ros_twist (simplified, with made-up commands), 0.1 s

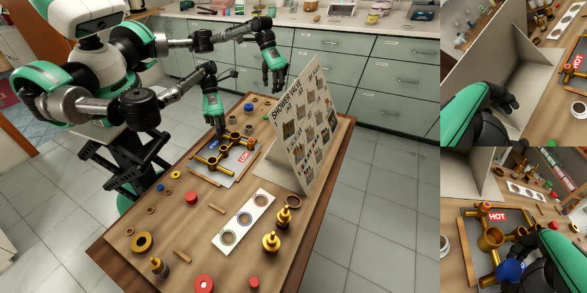R 470 65 75, 2 0 -100, 48 -87 1, 30, tips 14 24 124, 23 68 126, 5 68 125, -11 42 56, -22 41 51. L 633 220 186, 0 -1 -100, -71 71 0, 47, tips 15 -16 125, 24 -78 125, 6 -78 125, -10 -40 66, -21 -39 60. Base. Camera 738 -545 604, -30 66 -69, 94 34 -8

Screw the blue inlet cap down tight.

right_twist: {linear: {x: 0.000, y: 0.000, z: 0.000}, angular: {x: 0.02, y: 0.02, z: 0.16}}
right_gripper: {position: 0.014}
right_thumb: {thumb_x: -0.016, thumb_y: -0.061, thumb_z: 0.019}
right_index: {index_x: 0.008, index_y: 0.041, index_z: 0.010}
right_middle: {middle_x: -0.004, middle_y: 0.034, middle_z: 0.015}
right_ring: {ring_x: 0.000, ring_y: 0.000, ring_z: 0.000}
right_little: {little_x: 0.000, little_y: 0.000, little_z: 0.000}
left_twist: {linear: {x: 0.000, y: 0.000, z: 0.000}, angular: {x: 0.00, y: 0.00, z: 0.00}}
left_gripper: {position: 0.047}
left_thumb: {thumb_x: 0.000, thumb_y: 0.000, thumb_z: 0.000}
left_index: {index_x: 0.000, index_y: 0.000, index_z: 0.000}
left_middle: {middle_x: 0.000, middle_y: 0.000, middle_z: 0.000}
left_ring: {ring_x: 0.000, ring_y: 0.000, ring_z: 0.000}
left_little: {little_x: 0.000, little_y: 0.000, little_z: 0.000}
cmd_vel: {linear: {x: 0.000, y: 0.000}, angular: {z: 0.00}}
